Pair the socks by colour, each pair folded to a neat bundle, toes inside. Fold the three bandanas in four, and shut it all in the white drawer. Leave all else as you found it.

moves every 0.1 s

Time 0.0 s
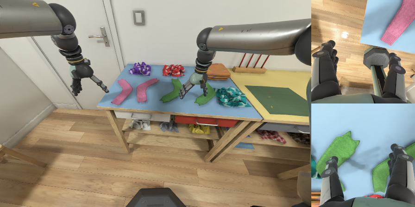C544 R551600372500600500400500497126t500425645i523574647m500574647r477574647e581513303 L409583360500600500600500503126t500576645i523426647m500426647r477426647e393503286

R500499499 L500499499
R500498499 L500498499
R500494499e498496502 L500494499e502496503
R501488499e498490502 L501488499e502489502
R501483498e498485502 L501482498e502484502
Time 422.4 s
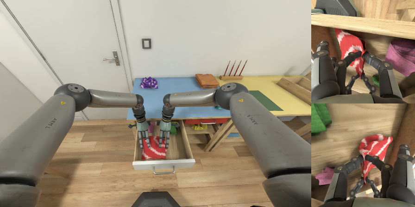C544 R506673343486595474504474404000t500494644i523589640m500511645r477589640e562560319 L476674343516595474499526596000t500509645i523414642m500491646r477422645e422559315

R499508508506501500500 L500508507506500500500
R500508507506501500500 L499508507506500501500
R500509507506501501500 L500509507507499501500
R500509507506501501500 L500509507507499500500
R500509506507500500500 L500509507506500500500
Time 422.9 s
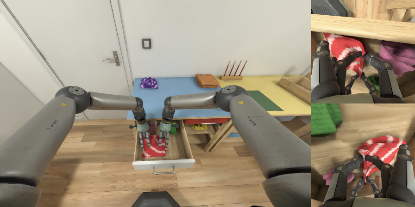C544 R506679348484598484503485401000t500494644i523589640m500511645r477589640e563563318 L476679348516598485499515599000t500509645i523414642m500491646r477422645e421562315

R500508506507500500500 L500509506506500500500
R500507505505501500500 L500507504505500500500
R500505504503501500500 L499505503504500500500
R500502501502500500500
hold
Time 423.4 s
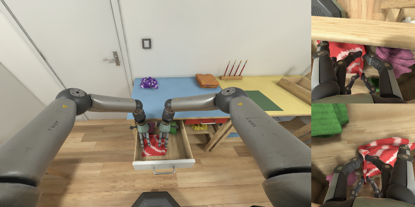C544 R506682350485598491503491400000t500494644i523589640m500511645r477589640e564565318 L476682350516598492499509600000t500509645i523414642m500491646r477422645e421563315

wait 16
Lm500543467
Rt500520487i500503498m500468480r500503498 Lt500478487i500497498m500535477r500495497
Rt500502496i500509493m500488494r500509493 Lt500495495i500492494m500513492r500486492
Rt500488501m500505501 Lt500510500i500485489m500493500r500482489
Rt500486502m500509502 Lt500512500i500487490m500489500r500483489
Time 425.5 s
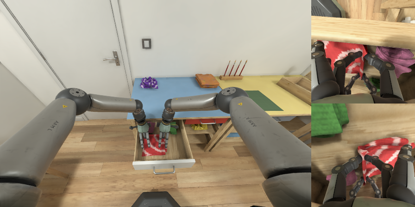C544 R506682350485598491503491400005t500488644i523594637m500511645r477594637e564565318 L476682350516598492499509600005t500513644i523403634m500489645r477407637e421563315

Rt500486502i500506495m500512502r500505496 Lt500513501i500491492m500488501r500487491
Rt500492501m500507501r500505496 Lt500507501m500493501
Rt500497500i500505496m500502500 Lt500502500i500496496m500498500
Rr500504497 Li500498498
Rt500501500i500504497r500504497 Lr500498498
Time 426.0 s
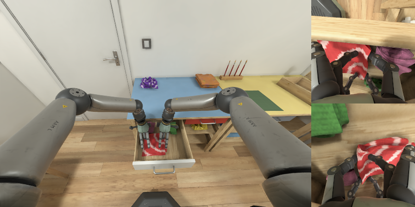C544 R506682350485598491503492400024t500479645i523597634m500520647r477598633e564565318 L476682350516598492499508600023t500521645i523401633m500481646r477399631e421563315

Ri500504497r500504497
Ri500504496r500504496 Li500498498
Ri500503497 Li500495496
Ri500504496
Ri500504496 Li500494494
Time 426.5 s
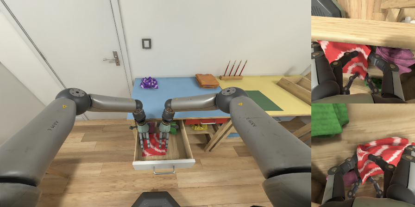C544 R506682350485598491503492400023t500479645i523599632m500520647r477602629e564565318 L476682350516598492499508600022t500521645i523400631m500481646r477399631e421563315

Li500497497
Li500497497
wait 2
R500497503501500500500 L500496504501499500500e505498502
R500493506502500500500e496494501 L501492507502499500500e504494501
R500487504502500500500 L501486505502500500500
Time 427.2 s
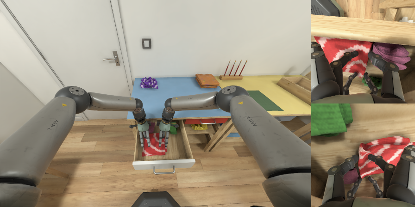C544 R506680352485599493502493400023t500479645i523599633m500520647r477602629e563563318 L476680352516599494498507600022t500521645i523399631m500481646r477399631e421562315

R500481500502500500500 L500481500502500500500
R500478497 L500478497
R500476496 L500476496
R500476497500500499500 L499477497
R502478498501500499500 L498479497500500501500
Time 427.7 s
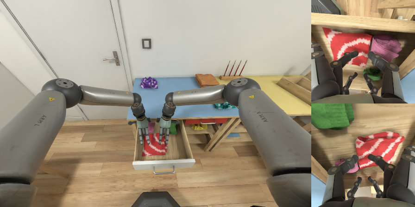C544 R506668351485599495502495400023t500479645i523599633m500520647r477603629e567555318 L476668352516599495498505600022t500521644i523399631m500481646r477399631e417554315

R504478498501500499500 L497478498501500501500
R505479498501500499500 L495478498501500501500
R506478499501500499500 L493478498501500502500
R508479499501500498500 L491479498501500502500
R510479499 L490479499501500501500
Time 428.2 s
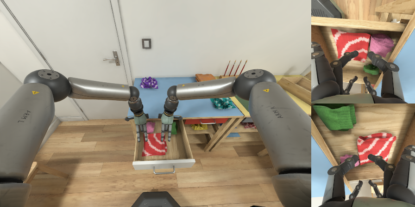C544 R509656351487599497502497400023t500479645i523599633m500520647r477602629e572547317 L472656351513599498497503600022t500521644i523399631m500481646r477399631e413546313

R511479498501500499500 L488479499502500501500e494484496
R512478499502500499500 L488479498
R513480499e506485496 L488480498501500501500
R511484499501500499500 L489484498501500502500
R509488499 L491488499
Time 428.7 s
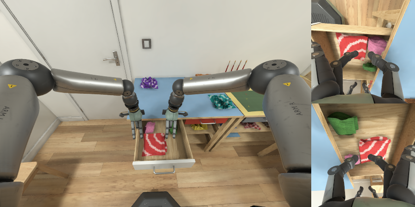C544 R516647351489599499502500400023t500479645i523599633m500520647r477603629e578539314 L466647351511599500497500600022t500521644i523399631m500481646r477399631e407537310

R505494499500500499500 L495494499
hold
hold
hold
hold
B504500500
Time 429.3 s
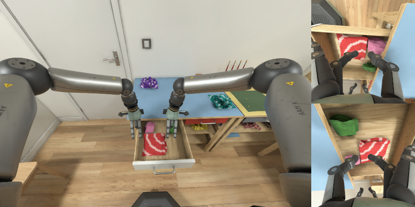C544 R516646351490599499502499400023t500479645i523599633m500520647r477603629e578538314 L465646351511599500497500600022t500521644i523399631m500481646r477399631e406536310

B512500500
R500500501 B520501500
B527501499
B535501499
B541502499
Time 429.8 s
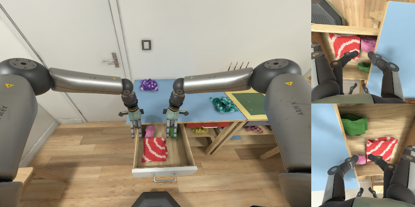C544 R516646352490599499502499400023t500479645i523599633m500520647r477603629e578539315 L465646352511599500497500600022t500521644i523399631m500481646r477399631e407537310

B545502499
B547502499
B550502500
B550502499
B550502499
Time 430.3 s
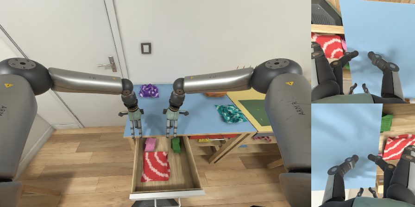C544 R516646351490599499502499400023t500479645i523599633m500520647r477603629e578538314 L465646351511599500497500600022t500521644i523399631m500481646r477399631e407536310

B547502499
B545501499
B539501499
B534501500
B528501500
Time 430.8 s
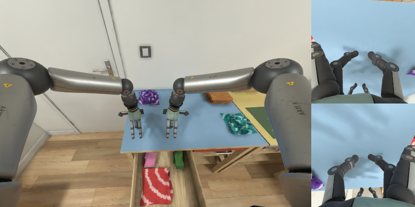C544 R516646351490599499502499400023t500479645i523599633m500520647r477603629e578538313 L465646351511599500497501600022t500521644i523399631m500481646r477399631e406536309

B521501500
B513501500
hold
hold
hold
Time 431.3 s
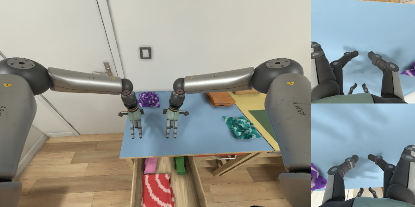C544 R516646351490599499502499400023t500479645i523599633m500520647r477603629e579538313 L465646350511599500497500600022t500521644i523399631m500481646r477399631e406536309

hold
hold
hold
hold
hold
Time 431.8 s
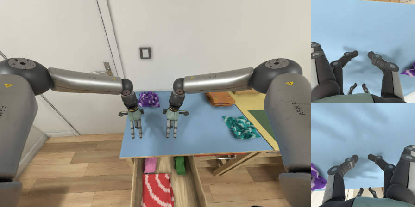C544 R516646351490599499502499400023t500479645i523599633m500520647r477603629e578538314 L465646351511599500497501600022t500521644i523399631m500481646r477399631e407536309

R499497503501497499500t500498500m500502500 L498497502501504501500t500503500m500497500
R498496508502493499500t500494500m500505500 L495496506502508502500t500504500m500496500
R496494514503488498500t500491500m500508500 L492495510503511502500
R495493517504485497500 L490494513503515503500
R494492519504484497500 L489492514504517503500e506497501
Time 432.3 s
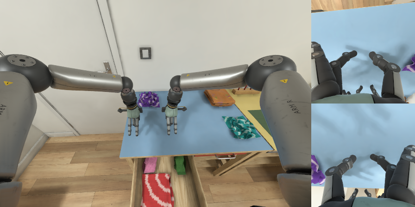C544 R515644357493600502519503402036t500472645i523599633m500526647r477603629e573536315 L462644356507600502514497599030t500524645i523399631m500477646r477399631e408534310

R495492519504484497500 L490493514504517503500e502501501
R494493518504484497500 L491494514504516503500
R494494518504484497500 L491494514504516504500
R494494518504484497500 L491494515504517504500e505499501
R494495518505484497500 L493495514504517503500e502505502
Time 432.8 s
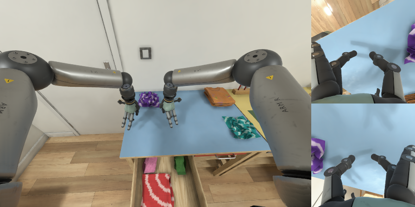C544 R512641368497600507548508413040t500470645i523599633m500528647r477603629e562533316 L456641364502600508546492589030t500525645i523399631m500477646r477399631e410532310

R493496518505484497500e483506503 L493496514504516503500e502504502
R492496517504484497500e484508503 L493496515504516503500e503503502
R493498517504484497500e484508503 L494497515504516503500e503505502
R493498518504484497500e484509503 L495498515504516503500e504505502
R493499517504485497500e483509502 L495498515504517504500e504505502
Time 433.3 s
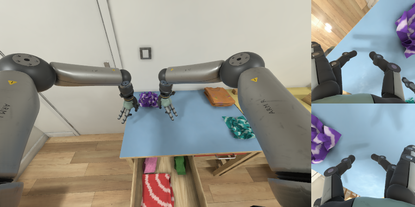C544 R508639379500599514573510433040t500470645i523599633m500528647r477603629e554536317 L453640373500599514571490569030t500525645i523399631m500477646r477399631e411534310

R491499517504485497500e481510502 L495498516504517504500e504508503
R491499517504485496500e480513502 L496499516504516504500e505507503
R491499517504485496500e480514502 L496500516504516504500e506507503
R491500516504485496500e479515501 L496499516504517504500e505508503
R491500516504485496500e477513500 L497499516504517504500
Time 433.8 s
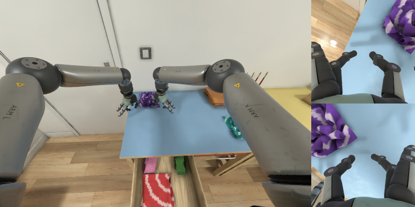C544 R503639389502598521590508457040t500470645i523599633m500528647r477603629e545541318 L450639383498598521590493542030t500525645i523399631m500477646r477399631e412537311

R490501516503485496500e476515499 L497499516504516504500
R490501516504485496500e476517498 L497498517503516504500e507507503
R490503516504485496500e475520498 L498499517503517503500e507511504
R490502515503486496500e474521496 L498500516503516503500e506510504
R492502511503489497500e477519496 L498499513503512503500e506507502
